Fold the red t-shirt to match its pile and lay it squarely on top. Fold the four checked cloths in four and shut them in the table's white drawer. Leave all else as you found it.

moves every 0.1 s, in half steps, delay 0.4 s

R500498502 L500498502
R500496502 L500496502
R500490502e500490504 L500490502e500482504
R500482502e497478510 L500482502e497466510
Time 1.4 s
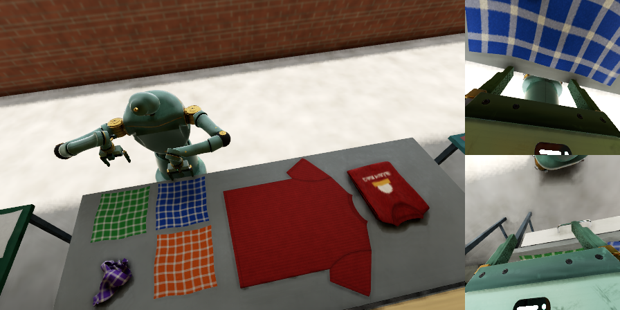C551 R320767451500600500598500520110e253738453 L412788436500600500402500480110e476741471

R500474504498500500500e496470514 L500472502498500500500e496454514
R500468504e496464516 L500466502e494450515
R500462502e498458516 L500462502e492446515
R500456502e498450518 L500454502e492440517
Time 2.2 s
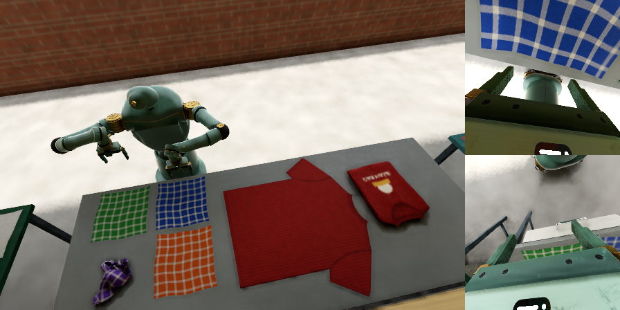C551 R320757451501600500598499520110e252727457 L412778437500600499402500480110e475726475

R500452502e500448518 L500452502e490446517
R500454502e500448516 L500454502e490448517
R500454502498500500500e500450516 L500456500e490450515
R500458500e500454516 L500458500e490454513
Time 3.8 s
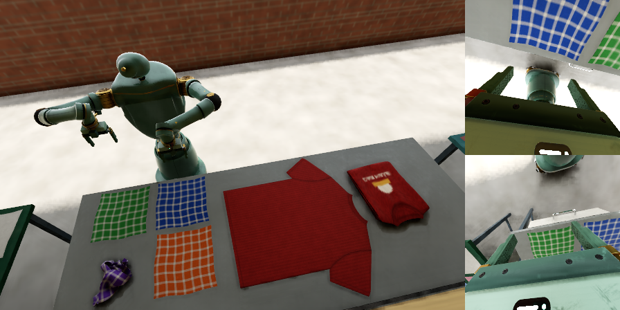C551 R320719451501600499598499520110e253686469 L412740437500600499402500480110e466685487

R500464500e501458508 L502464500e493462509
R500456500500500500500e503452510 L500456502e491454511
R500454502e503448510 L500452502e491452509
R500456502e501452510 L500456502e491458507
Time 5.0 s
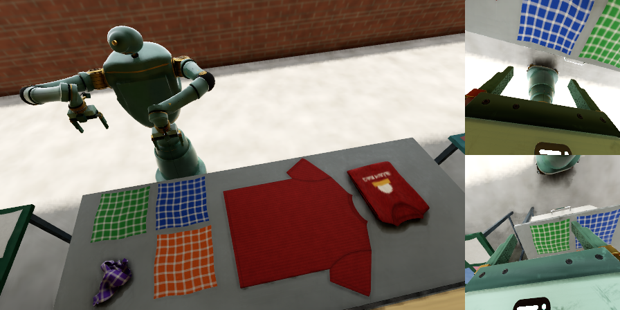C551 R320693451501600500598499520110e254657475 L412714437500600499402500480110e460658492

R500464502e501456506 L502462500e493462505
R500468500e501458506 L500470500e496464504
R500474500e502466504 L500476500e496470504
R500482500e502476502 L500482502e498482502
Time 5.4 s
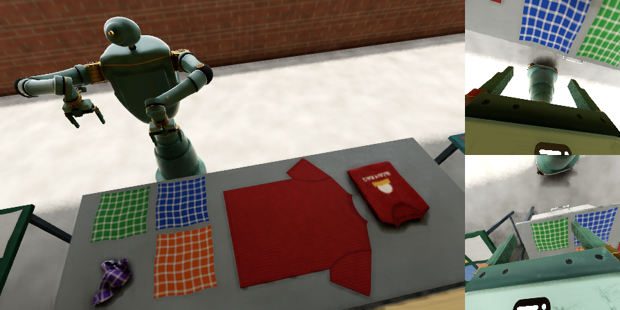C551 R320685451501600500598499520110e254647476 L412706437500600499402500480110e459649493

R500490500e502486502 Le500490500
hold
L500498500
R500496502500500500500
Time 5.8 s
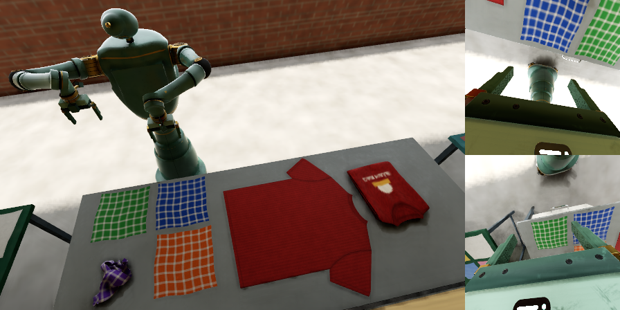C551 R320680451501600500598499520110e254640477 L412701437500600499402500480110e458643494

hold
hold
B500501500
B500505500
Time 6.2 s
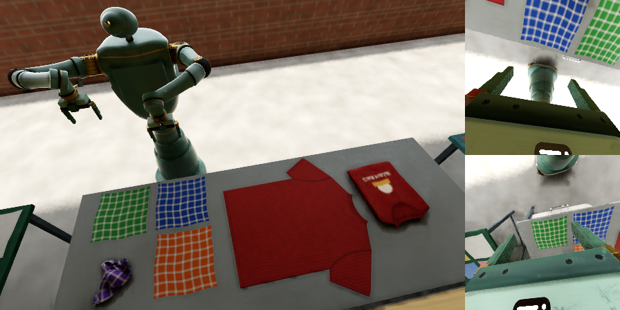C551 R320679451501600500598499520110e254639478 L412701436500600499402500480110e458643494

B500510500
B501516500
B501523500
B501529500
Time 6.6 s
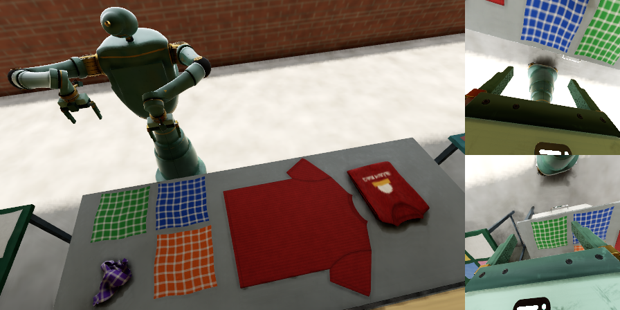C551 R320679451501600500598499520110e255639478 L412700437500600499402500480110e459643494

B501534500
B502539500
B502544500
B502549500
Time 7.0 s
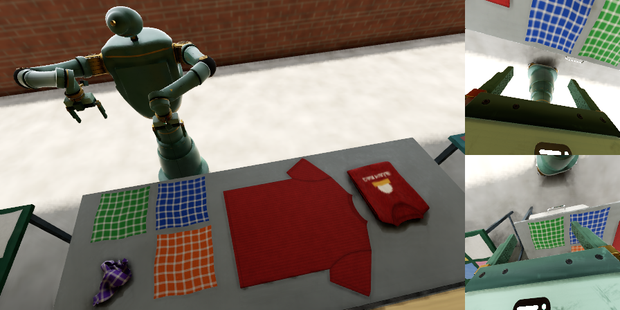C551 R331679453501600500598499520110e264639479 L423700438500600499402500480110e467643495

B502552500
L502498502 B502557500
B503559500
B503562500
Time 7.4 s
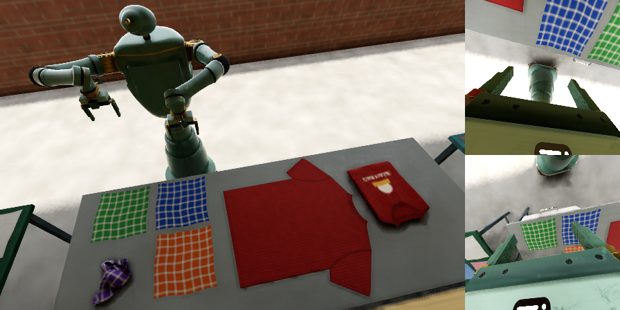C551 R347679455501600500598499520110e282639482 L439700441500600499402500480110e485643498

B503564500
B502566500
B502567500
B503567500
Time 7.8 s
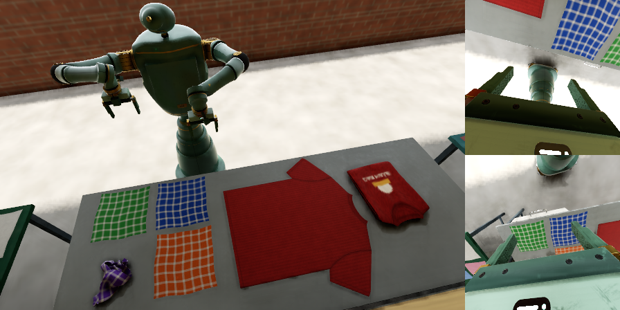C551 R371679459501600500598499520110e306639486 L463700445500600499402500480110e509643502

B503567500
B503567500
B503565500
B502562500
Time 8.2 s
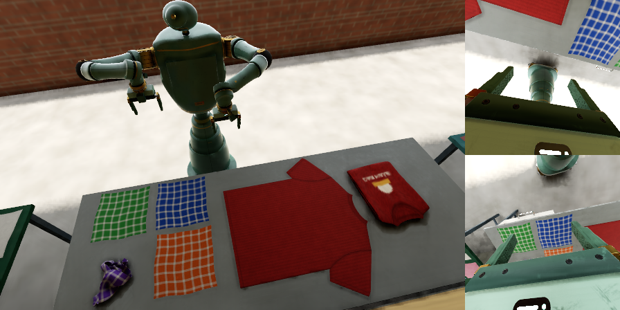C551 R398679464501600500598499520110e333639491 L491700450500600499402500480110e537643507

B502561500
B502557500
B502554500
B502550500
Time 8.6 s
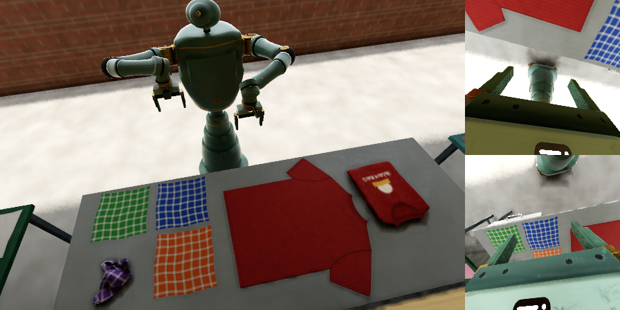C551 R428679469501600500598499520110e360639495 L521700454500600499402500480110e563643511

B502546500
B502541500
B502536500
B501530500
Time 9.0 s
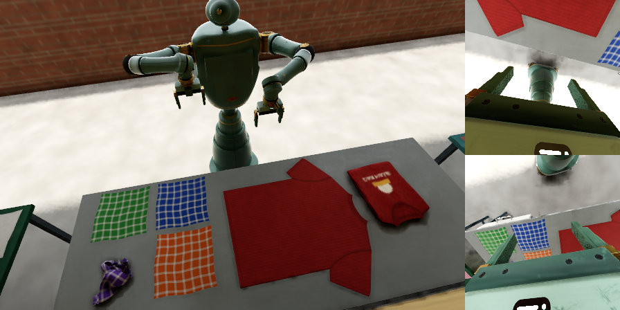C551 R448679472501600500598499520110e382639499 L540700458500600499402500480110e586643515

B501525500
B501519500
B501513500
B500507500
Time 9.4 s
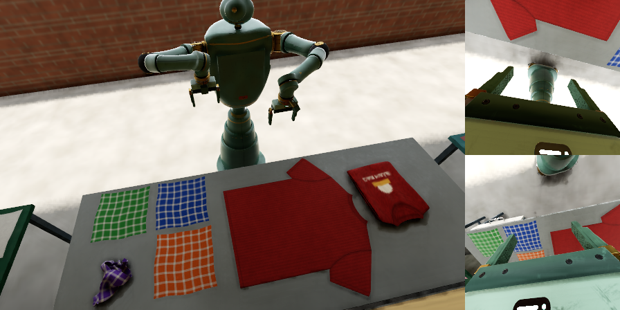C551 R463679474501600500598499520110e398639501 L556700460500600499402499480110e601643517

hold
hold
hold
hold
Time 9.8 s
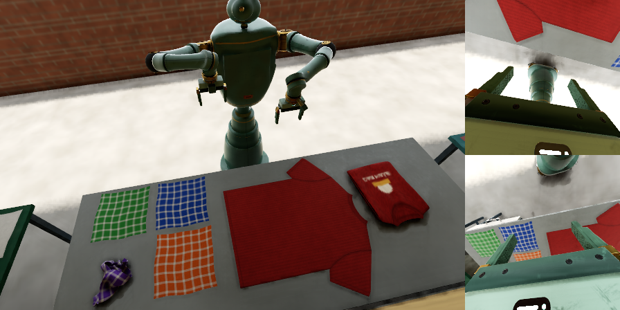C551 R469679475501600500598499520110e404639502 L562700461500600499402499480110e607643518

hold
R500502502 L500502502
R500510502e500508500 L500510502e500510498
R500520500e500520498 L500522500e502522496
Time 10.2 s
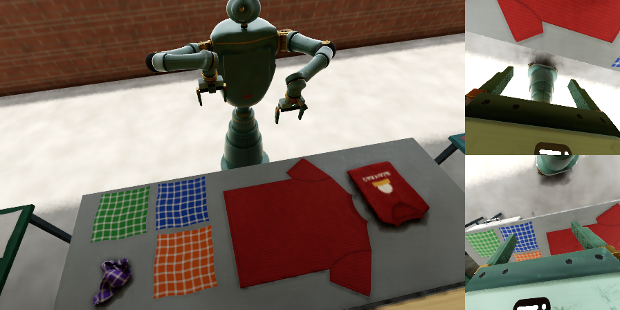C551 R469679475501600500598499520110e404639502 L561700461500600499402500480110e607643518

R500532498e500532496 L500532500e505534494
R500540498e498538496 L500538498e505540494
R500550500e499546494 L500550500e507548493
R500556502e497552492 L500558500e509550491
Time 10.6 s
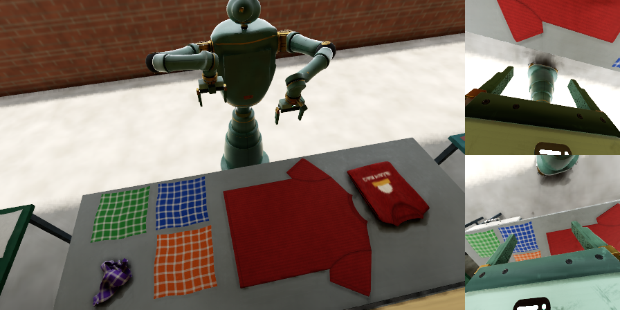C551 R469682476501600500598499520110e404641502 L561703461500600499402500480110e607645518

R500548502e497546494 L500550502e507544493
R500540500e499540494 L500540500e507538495
R500536502e499538494 L500536502e507536493
R500536502502500500500e499538494 L500536500e505536493
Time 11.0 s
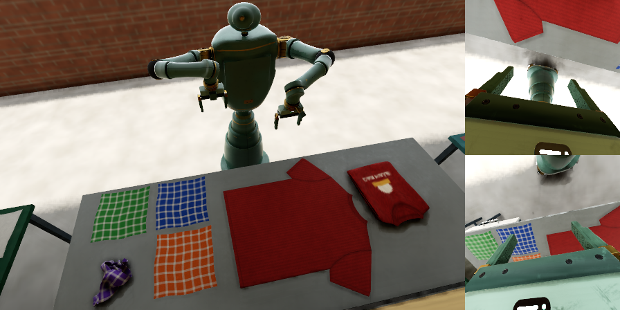C551 R469693475501600500598499520110e403651501 L561715461500600499402500480110e609655517

R500540500e499542492 L500540500502500500500e507540493
R500540500e499544492 L500540500e507540493
R500542500e499546492 L500542502e509542493
R500546502e497550492 L500546502e509544491
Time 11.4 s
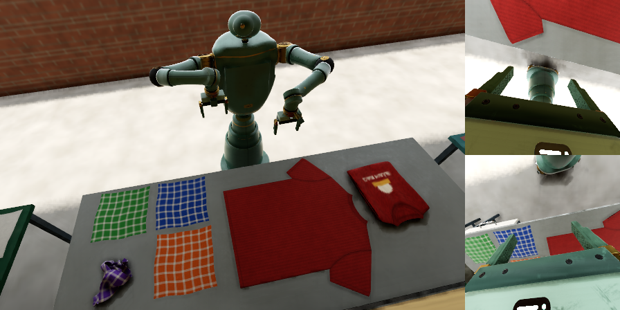C551 R469701475501600501598499520110e403659500 L561723461500600499402500480110e610663515

R500548502e497552490 L500548500e509546491
R500542500e497546492 L500544500e509542491
R500540500e499546490 L500540500e509540491
R500544502e497550490 L500544502e509542491
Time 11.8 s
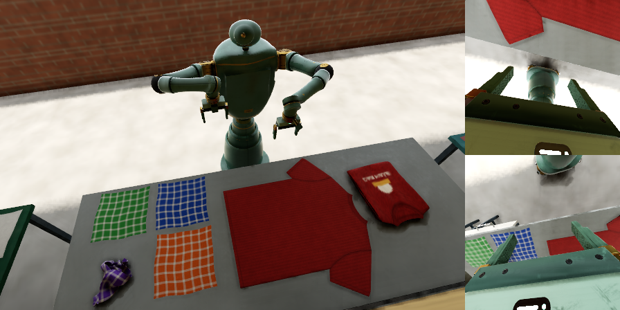C551 R469710475500600501598499520110e402669498 L561731461500600500402500480110e611672514

R500542500e497546490 L500540502e509540491
R500542500e497544490 L500540502e509538491
R500540502e497544490 L500540502e509538491
R500540502e497544490 L500540500e509538491
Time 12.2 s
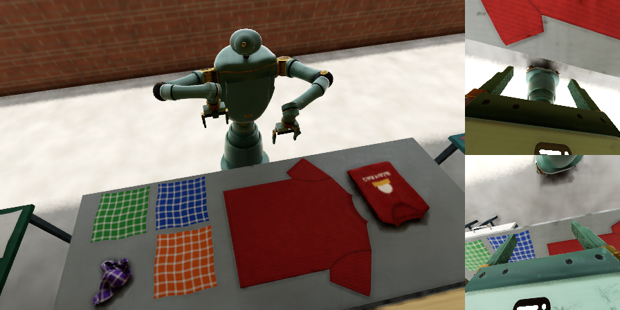C551 R469719475501600501598499520110e402679496 L561741461500600500402500480110e613681512

R500536502e497542490 L500534500e509534491
R500536502e497546488 L500536502e509534491
R500534502e499544488 L500534502e509532491
R502526502e499538490 L500526502e509526493
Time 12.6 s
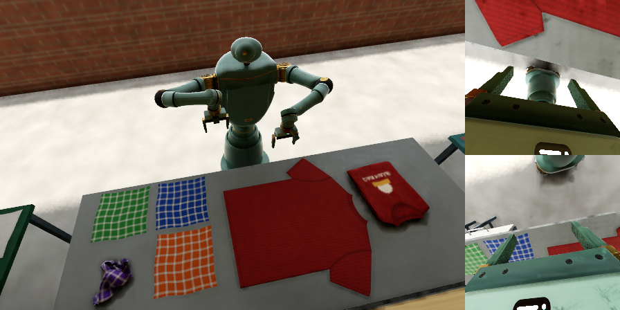C551 R469729475500600501598499520110e401688494 L561750461500600500402500480110e615688510

R500516504498500500500e499528492 L500516504498500500500
R500504504 L500504504
hold
hold
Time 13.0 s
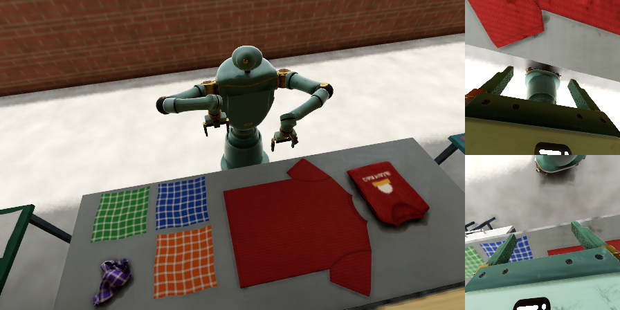C551 R469735475500600501598499520110e401697491 L561756461500600500402500480110e617695508

hold
hold
R501506492500506500497 L506504501500506500497
R502514480500514500492 L512506501500514500492
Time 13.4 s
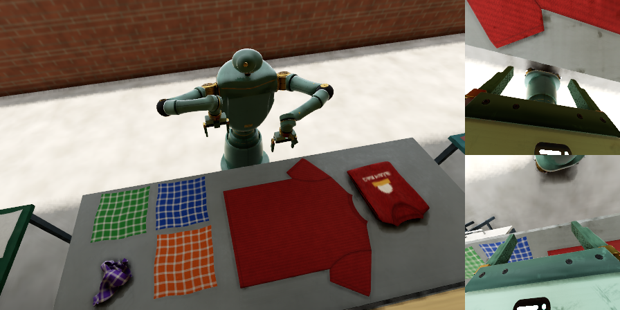C551 R469735476501600500598500520110e401698491 L561756461500600499402500480110e617695508

R504526464500524500500 L518512498500524500500
R507532453500530500495 L524516499500530500495
R506532448500532500500 L526518499500532500500
R506532450500534500495 L526518499500534500495
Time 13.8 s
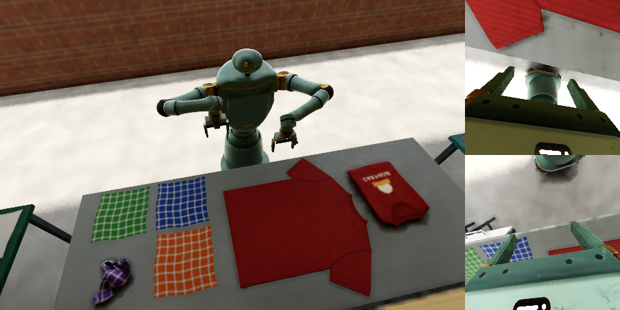C551 R469737473500600500599500516102e401699490 L562757461500600499401500484102e618696508

R506534450498534500500 L526518499500534500500
R508534451498532500494 L526518499500534500494
R506532448498532500500 L526518499500532500500
R506532448498534500495 L528518499500532498495
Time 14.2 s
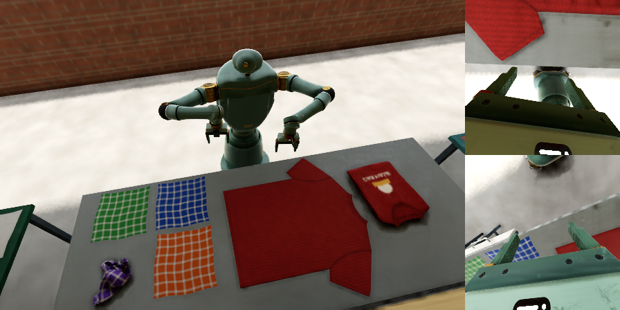C551 R470743463500600501600500493092e404702487 L568761461500600499400500507092e622701510

R506534450498534500500 L526518501500532498500
R506534450498532500495 L526516499500534500495
R506532448498532500500 L526516499502534500500
R508532449498534500495 L526516499500532500495
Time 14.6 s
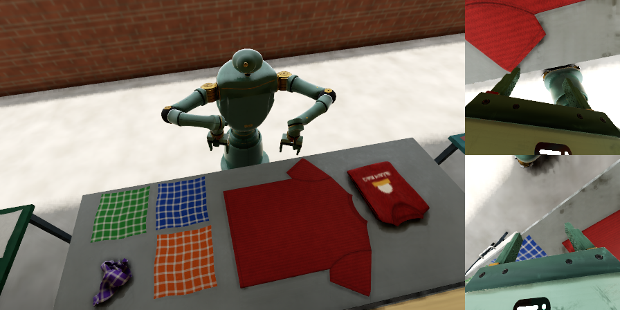C551 R471750452500600500595500469081e408706483 L573765460500600499405500531081e625706512

R506532448498534500500 L526518499500532500500
R506532450498532500495 L526518501500534500495
R506532448498532500500 L528516499500534498500
R508532451498534500494 L528518499500532498494
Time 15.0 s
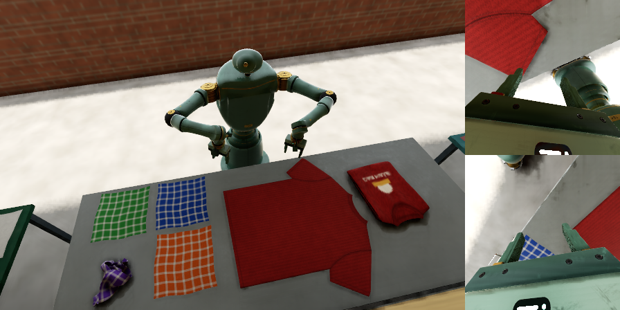C551 R473757441500600500585500447071e412710480 L579768460500600500415500553071e628711514

R508532451498534500500 L526518499500532500500
R508532449498532500495 L526518501500532500495
R506532448498532500500 L526516499500532500500
R506532448498534500495 L526516499500534500495
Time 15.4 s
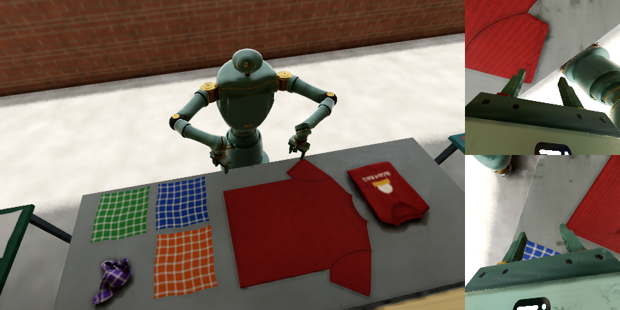C551 R474764430500600500570500428060e418714476 L584772459500600500431500572060e630715516

R506532450498534500500 L526516499500534500500
R508530449498532500495 L528516499500532500495
R506530448498532500500 L526518499500532500500
R506530450498532500497 L526518499500532498497
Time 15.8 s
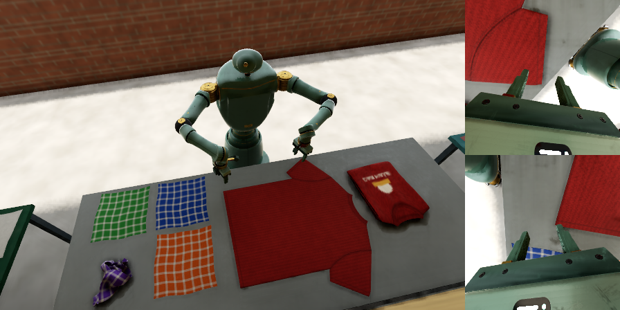C551 R475772418500600501548500412050e426718472 L591776459500600501453499588050e632719518

R505524460498526500500 L520514500500526498500
R505518470498520500500 L516508500500518500500
L508504501500510500500
R500502496
